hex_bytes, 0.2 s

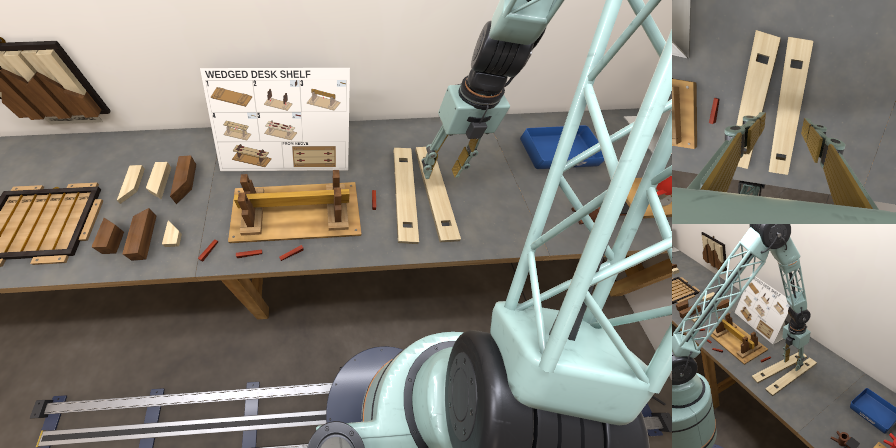R 306 670 579, -3 100 -1, 100 3 8, 74. Base. Camera 780, 0 86 51, 100 0 0

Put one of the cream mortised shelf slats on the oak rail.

8028399487FE7FF81994C800800800
